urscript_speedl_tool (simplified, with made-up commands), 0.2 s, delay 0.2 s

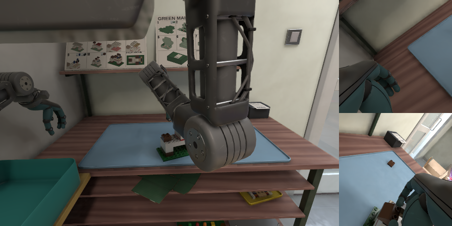R 30 267 647, 0 100 1, 92 0 38, 16, tips 17 25 107, 17 67 108, 7 45 63, -10 42 56. L -455 273 614, 0 100 0, 2 0 -100, 43, tips 15 -18 124, 24 -76 125, 7 -76 125, -10 -40 66. Base. Camera 399, -1 34 94, 100 3 0

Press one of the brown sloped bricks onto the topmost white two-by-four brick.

right: speedl(in_tool([-0.001, 0.004, 0.010, 0.00, 0.00, 0.00]), a=5)
right: rq_move(254)
right: set_thumb([0.000, 0.000, 0.000])
right: set_index([0.000, 0.000, 0.000])
right: set_middle([0.000, 0.000, 0.000])
right: set_ring([0.000, 0.000, 0.000])
left: speedl(in_tool([0.000, 0.000, 0.000, 0.00, 0.00, 0.00]), a=5)
left: rq_move(141)
left: set_thumb([0.000, 0.000, 0.000])
left: set_index([0.000, 0.000, 0.000])
left: set_middle([0.000, 0.000, 0.000])
left: set_ring([0.000, 0.000, 0.000])
set_base([0.000, 0.000, 0.00])
